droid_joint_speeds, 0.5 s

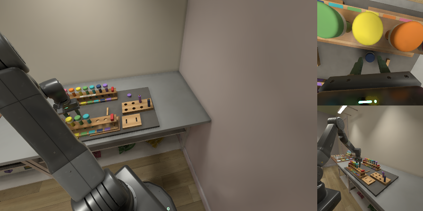R joints 2 45 82 0 53 17, 583 -80 52, 0 0 -100, 32 95 0, 42. Torso joints 431. Base. Camera -113 -59 654, 48 -51 -71, -73 -68 0

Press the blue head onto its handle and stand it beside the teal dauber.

[0.00, 0.05, 0.02, 0.00, -0.07, 0.00, 0.62, 0.000, 0.000, 0.000, 0.000]
